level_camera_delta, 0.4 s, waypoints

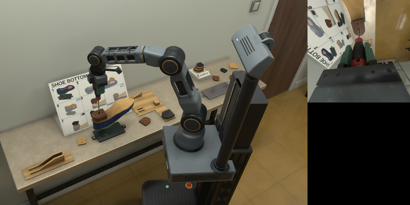R -195 960 1145, -2 100 -1, 52 0 -85, 32. Base. Camera 1293, 5 67 74, 100 -7 0

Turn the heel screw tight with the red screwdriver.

R502504497500564500468 B500500500
